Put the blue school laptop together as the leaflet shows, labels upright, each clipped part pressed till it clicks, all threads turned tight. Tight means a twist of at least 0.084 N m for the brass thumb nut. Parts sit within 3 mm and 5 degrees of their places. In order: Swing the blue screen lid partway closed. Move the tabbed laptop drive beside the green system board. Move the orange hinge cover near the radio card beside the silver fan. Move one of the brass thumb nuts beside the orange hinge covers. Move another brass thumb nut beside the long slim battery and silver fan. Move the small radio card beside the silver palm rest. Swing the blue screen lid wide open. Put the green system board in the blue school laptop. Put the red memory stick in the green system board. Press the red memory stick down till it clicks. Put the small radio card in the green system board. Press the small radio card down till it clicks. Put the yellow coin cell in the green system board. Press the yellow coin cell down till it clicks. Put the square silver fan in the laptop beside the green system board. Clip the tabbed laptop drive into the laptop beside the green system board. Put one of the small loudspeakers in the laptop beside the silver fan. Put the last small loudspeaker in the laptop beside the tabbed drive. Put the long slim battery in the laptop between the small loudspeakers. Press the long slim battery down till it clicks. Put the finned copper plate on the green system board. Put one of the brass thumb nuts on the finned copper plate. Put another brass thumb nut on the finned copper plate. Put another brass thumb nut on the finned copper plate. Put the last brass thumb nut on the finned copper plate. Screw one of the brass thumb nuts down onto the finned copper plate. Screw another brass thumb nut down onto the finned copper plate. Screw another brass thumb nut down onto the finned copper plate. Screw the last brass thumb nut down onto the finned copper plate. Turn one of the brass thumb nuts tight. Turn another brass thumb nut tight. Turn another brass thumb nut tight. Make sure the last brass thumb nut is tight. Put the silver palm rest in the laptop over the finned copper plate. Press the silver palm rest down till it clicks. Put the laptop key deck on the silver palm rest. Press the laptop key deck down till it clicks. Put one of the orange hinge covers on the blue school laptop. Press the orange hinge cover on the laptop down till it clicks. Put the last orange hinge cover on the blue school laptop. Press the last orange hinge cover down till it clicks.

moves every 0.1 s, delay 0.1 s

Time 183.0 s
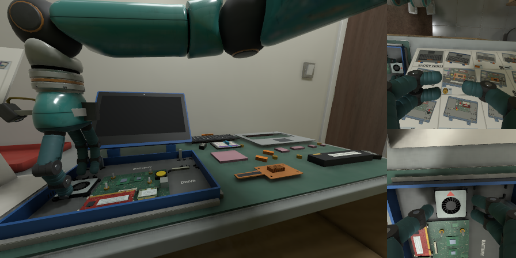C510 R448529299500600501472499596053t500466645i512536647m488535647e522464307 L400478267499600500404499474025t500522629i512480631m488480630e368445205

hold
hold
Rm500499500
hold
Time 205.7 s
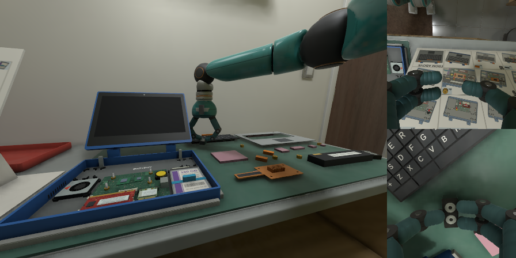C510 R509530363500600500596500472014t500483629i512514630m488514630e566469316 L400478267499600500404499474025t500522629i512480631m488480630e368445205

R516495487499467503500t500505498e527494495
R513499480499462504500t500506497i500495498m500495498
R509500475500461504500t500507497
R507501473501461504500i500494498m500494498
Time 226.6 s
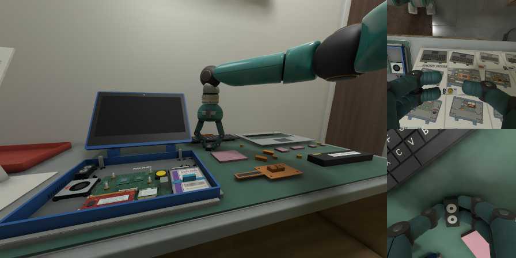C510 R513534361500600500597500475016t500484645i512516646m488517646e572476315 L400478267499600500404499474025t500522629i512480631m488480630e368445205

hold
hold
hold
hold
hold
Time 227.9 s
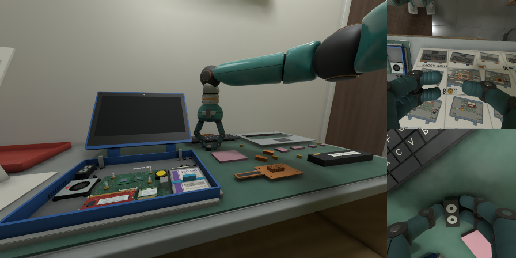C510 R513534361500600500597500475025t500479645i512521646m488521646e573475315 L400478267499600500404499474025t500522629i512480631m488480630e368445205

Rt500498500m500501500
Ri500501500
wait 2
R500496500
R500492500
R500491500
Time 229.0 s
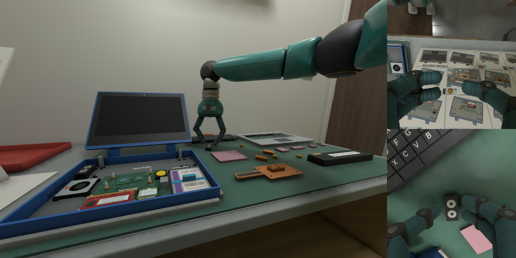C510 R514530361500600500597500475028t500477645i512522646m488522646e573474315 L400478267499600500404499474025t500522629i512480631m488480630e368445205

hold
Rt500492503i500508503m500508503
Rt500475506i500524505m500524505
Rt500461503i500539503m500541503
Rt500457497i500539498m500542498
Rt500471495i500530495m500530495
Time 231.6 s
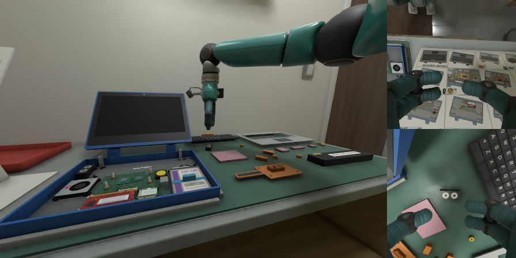C510 R513518360500600500501500600037t500469630i512524631m488524631e572468315 L400478267499600500404499474025t500522629i512480631m488480630e368445205

R499502499500461500500t500506499i500499500
R500503500500461500500t500496502i500498499m500498499
R500504500500461500500t500503500i500499500m500499500
R500504500500462500500m500501500
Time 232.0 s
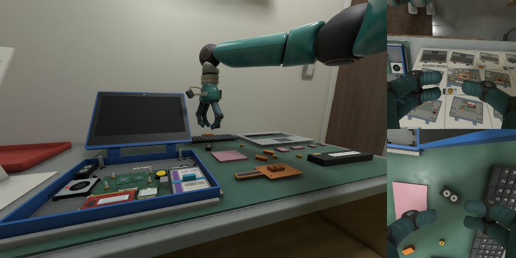C510 R513519360500600500445500583034t500471631i512523630m488522630e572468315 L400478267499600500404499474025t500522629i512480631m488480630e368445205

R500505500500462500500m500501500
R500506500500462500500
R500510500500464500500e500502500
R500515499500470500500e501503500
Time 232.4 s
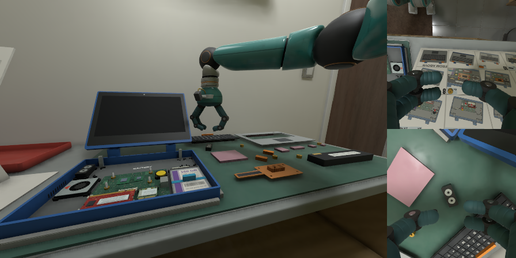C510 R513522360500600500409500540030t500476630i512523631m488523630e572470315 L400478267499600500404499474025t500522629i512480631m488480630e368445205

R501518499500482500500
R501517500
R500510500
hold
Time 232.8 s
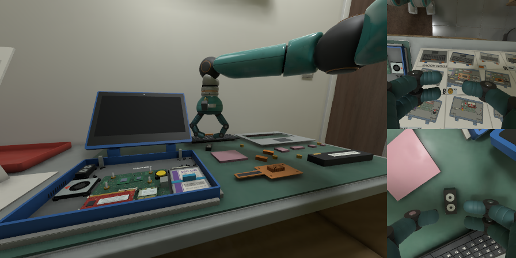C510 R513528359500600499403500525030t500476630i512523631m488523630e573472315 L400478267499600500404499474025t500522629i512480631m488480630e368445205

hold
hold
R500506500
R500511500500499499500
R500514500
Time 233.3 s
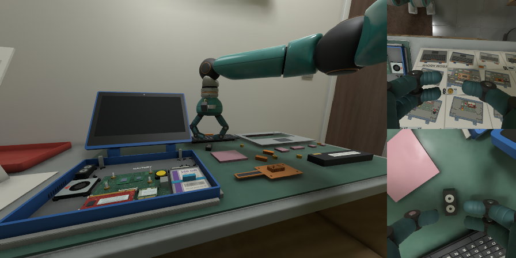C510 R513530359500600499403500525030t500476630i512523631m488523630e573474315 L400478267499600500404499474025t500522629i512480631m488480630e368445205

R500513500500499500500
R500511499
R500508500
R501505500
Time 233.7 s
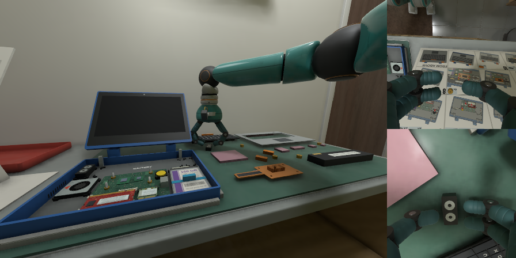C510 R513535359500600499403500524030t500476630i512523631m488523630e572476315 L400478267499600500404499474025t500522629i512480631m488480630e368445205

hold
R500500500
hold
Rt500503500i500496500m500496500
Rt500504500i500495500m500495500
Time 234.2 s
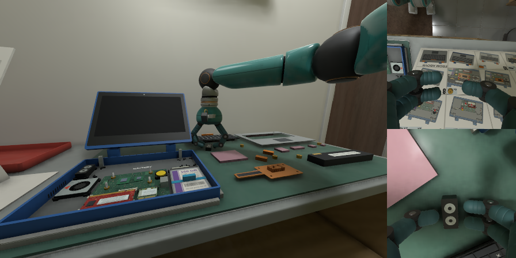C510 R513536359500600499403500524030t500476630i512523631m488523630e573476315 L400478267499600500404499474025t500522629i512480631m488480630e368445205

Rt500504500i500495500
Rt500503500i500495500m500495500
Rt500503500i500495500m500495500
Rt500503500i500495500m500495500
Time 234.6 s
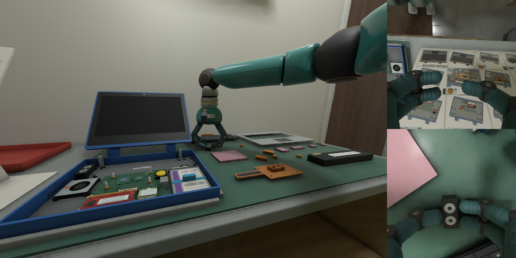C510 R513536359500600499403500524019t500481630i512516631m488516630e573476315 L400478267499600500404499474025t500522629i512480631m488480630e368445205

Rt500504500i500495500m500495500
Rt500500499i500499500m500499500
Rt500502498i500498499m500499499
Rt500504496i500496497m500497497
Rt500506497i500495497m500496498
Rm500496498
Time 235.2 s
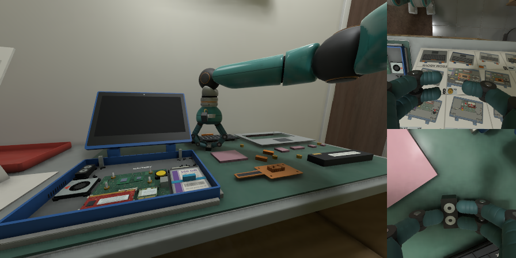C510 R513536359500600499403500524016t500482629i512514631m488514630e573476315 L400478267499600500404499474025t500522629i512480631m488480630e368445205

Rt500503499i500497499m500497499
hold
hold
hold
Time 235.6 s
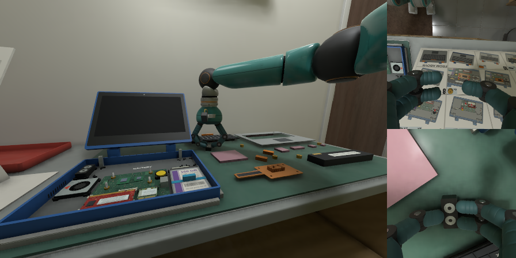C510 R513536359500600499403500524015t500482629i512514631m488514630e573476315 L400478267499600500404499474025t500522629i512480631m488480630e368445205

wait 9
R501491500
R503481498501499500500
R511476492501497499500
R522478484500496497500t500504499i500496498m500497499
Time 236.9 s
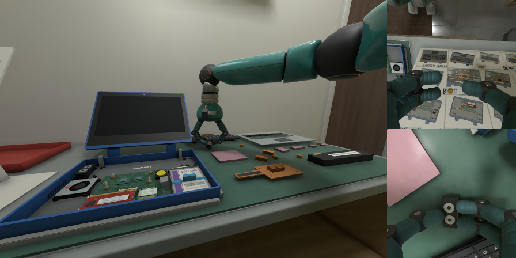C510 R513532359500600500403500524015t500482629i512513630m488513630e574474315 L400478267499600500404499474025t500522629i512480631m488480630e368445205

R534486477500494495500
R539495469501492494500t500506498i500495498m500496499e541489486
R533500460501490493500e538490485
R522501453500489493500t500508496i500494497m500495498e527493488
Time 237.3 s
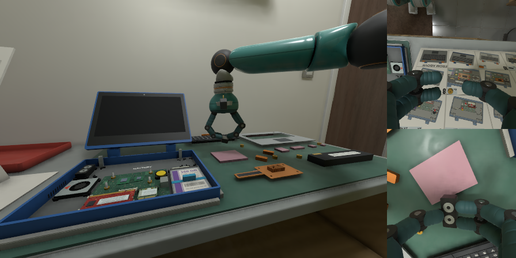C510 R529526347508600503401508513014t500482630i512513630m488513630e592469309 L400478267500600500404499474025t500522629i512480631m488480630e368445205

R504501449499490493500e510497495
R487500449499491493500e491499504
R470501457499490492500e471502513
R457501469499489491500e452499519
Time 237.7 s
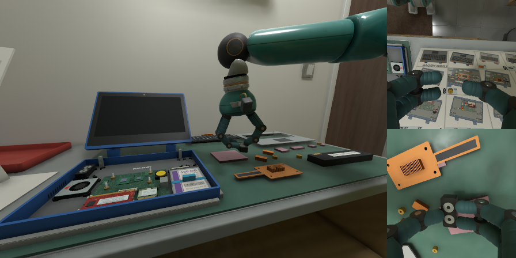C510 R531526328517598505401517500014t500482631i512513630m488513630e594467308 L400478267499600500404499474025t500522629i512480631m488480630e368445205

R450500489499489492500e437491519
R448501507498490492500e434486514
R450500517498492493500e437490508
R455500519499493495500e444491502
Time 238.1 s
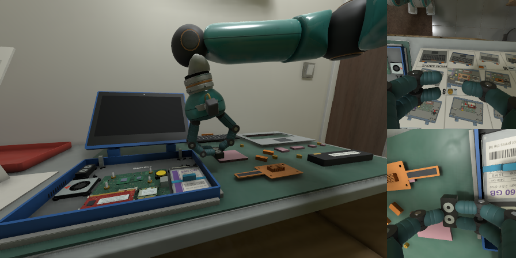C510 R511526322529596507406529483014t500482631i512513630m488513630e569465316 L400478267499600499404499474025t500522629i512480631m488480630e368445205

R470506514500495497500e461493499
R483509509500497499500e479496498
R494508503500498500500e491502500
R499503501
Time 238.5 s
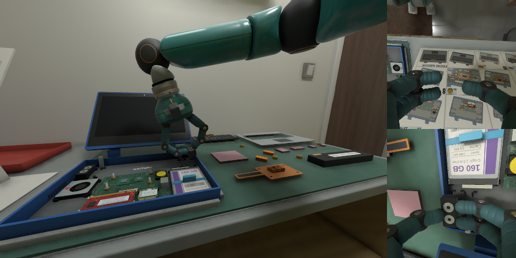C510 R497529328534594508409535476014t500482631i512513630m488513630e550462316 L400478267499600500404499474025t500522629i512480631m488480630e368445205

hold
hold
R499501500502500494500
R497502500504500488500e472496496
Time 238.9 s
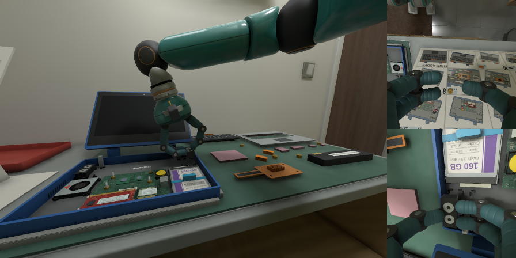C510 R497529328534593509410536476014t500482631i512513630m488513630e548462316 L400478267499600500404499474025t500522629i512480631m488480630e368445205

R496501500505500485500e466490493
R497500501504500487500e468489492
R499500501503500492500
hold
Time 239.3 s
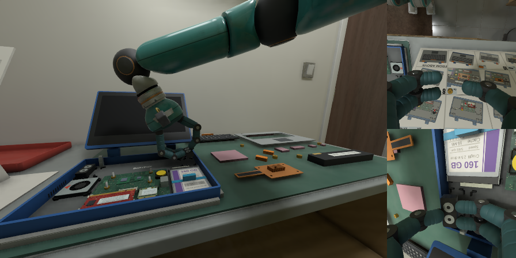C510 R496529328552584515419554478014t500482631i512513630m488513630e536459313 L400478267499600500404499474025t500522629i512480631m488480630e369445205

hold
hold
R500501500
R500503500499499500500
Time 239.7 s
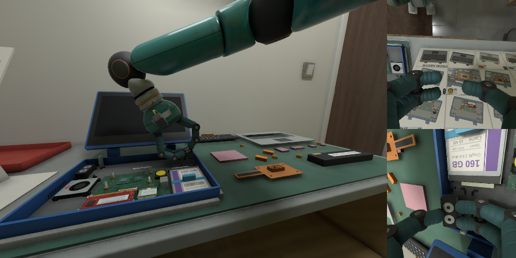C510 R496529329553583516419555479014t500482631i512513630m488513630e536459313 L400478267499600500404499474025t500522629i512480631m488480630e368445205

R500504500499499501500t500509495i500494498
R500504500
R500504500499500501500
R500504500499500501500
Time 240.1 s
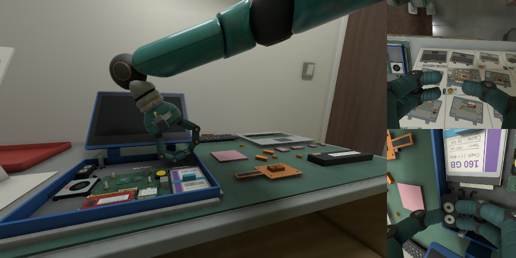C510 R496531329552584515419554478014t500482631i512513631m488513630e537460313 L400478267499600500404499474025t500522629i512480631m488480630e368445205

R500504501
R500504500500500501500
R500504500500500502500
R501504500
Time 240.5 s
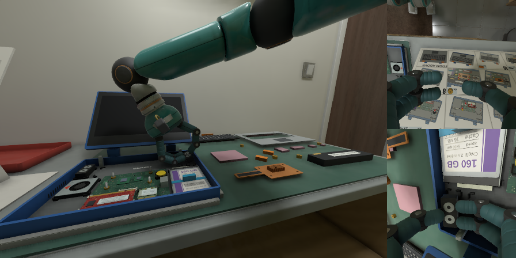C510 R496533329550585515418552477014t500482631i512513631m488513631e538461313 L400478267499600500404499474025t500522629i512480631m488480630e368445205

R501504500499500501500
R500500500500500500500
hold
hold
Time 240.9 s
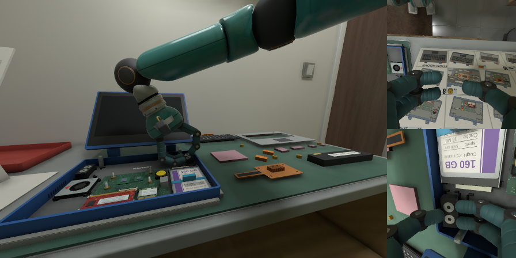C510 R496533329549586515417551477014t500482631i512513631m488513630e538461313 L400478267499600500404499474025t500522629i512480631m488480630e368445205

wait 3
Rm500495498
Rt500504497i500497499m500498499
Rt500499500i500501500m500501500
Rt500498500i500502500m500502500
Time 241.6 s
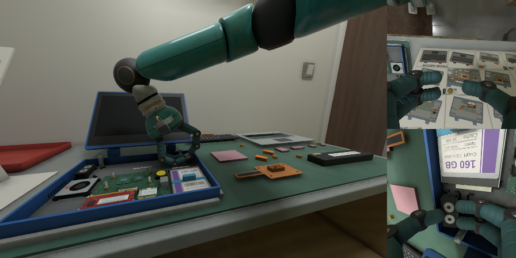C510 R496533329549586515417552477014t500482631i512513631m488513631e538461313 L400478267499600500404499474025t500522629i512480631m488480630e368445205

Rt500497500i500503500m500503500
Rt500496500i500505500m500504500
Ri500507500m500506500
Rt500499499i500508500m500506500
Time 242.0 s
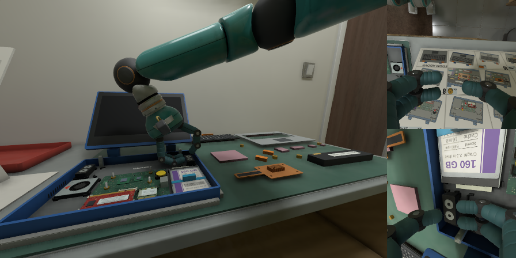C510 R496533329549586515417552477020t500479631i512515630m488516630e538461313 L400478267499600500404499474025t500522629i512480631m488480630e368445205

Rm500506500
Ri500506501m500505501
Rt500501500
hold
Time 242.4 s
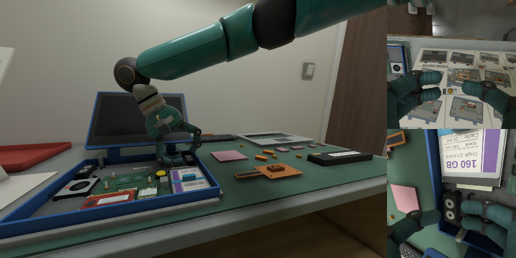C510 R496533329549586515417551477025t500479630i512521630m488521630e538461313 L400478267499600500404499474025t500522629i512480631m488480630e368445205

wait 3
R500498500i500503502m500502501
R500491500
R500486500i500500501m500500501
R500485500i500498500m500498500e499487498
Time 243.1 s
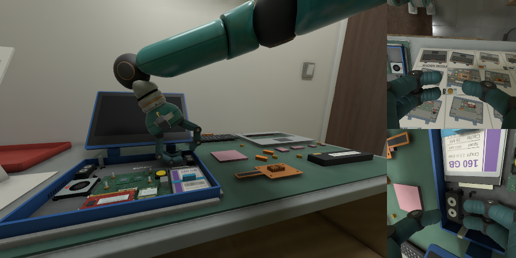C510 R496530329549586515417552477027t500479630i512523632m488522631e539459313 L400478267499600500404499474025t500522629i512480631m488480630e368445205

R500489500i500497499e498488498
hold
hold
hold
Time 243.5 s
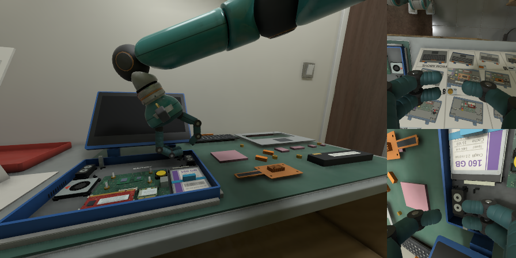C510 R496527329550586515418552477025t500479630i512520631m488521631e538456313 L400478267499600500404499474025t500522629i512480631m488480630e368445205

hold
R499500499
R497500499 B500497500
R494500498 B500494500
R493500498 B500492500
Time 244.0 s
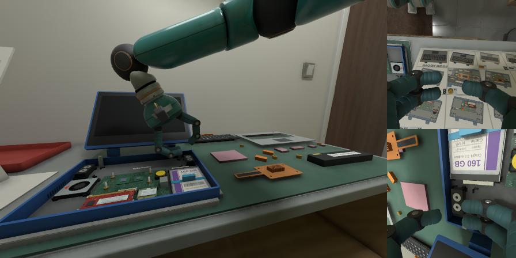C510 R495527328550585515418552477025t500479630i512520631m488521631e538456313 L400478267500600500404500474025t500522629i512480631m488480630e368445205

R491500498 B501490500
R489500496 B501488501
R487500496 B501486501
R487500496 B501485500
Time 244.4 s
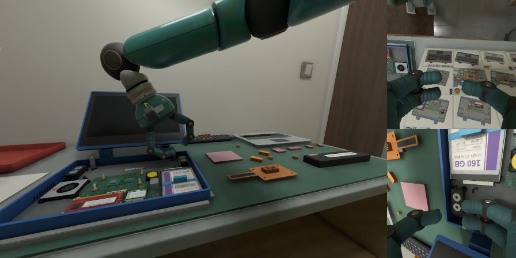C510 R490527327550585515418552477025t500479630i512520631m488521631e533457311 L400478267500600500404499474025t500522629i512480631m488480630e369445205

R487500496 B500485500
R486500496 B500486500
R486500495 B501486500
R488500496 B501487501
